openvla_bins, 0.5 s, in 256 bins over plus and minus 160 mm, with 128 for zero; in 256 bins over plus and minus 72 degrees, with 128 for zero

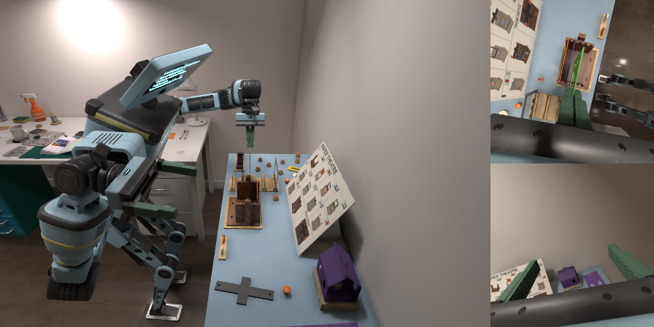R -125 52 511, 99 15 -8, -15 59 -79, 110. L 20 -77 1040, 0 97 23, -100 0 2, 1. Base. Camera 778, 0 -85 -53

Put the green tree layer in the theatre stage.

128 128 128 128 128 128 255 122 185 102 128 128 128 0 128 128 128
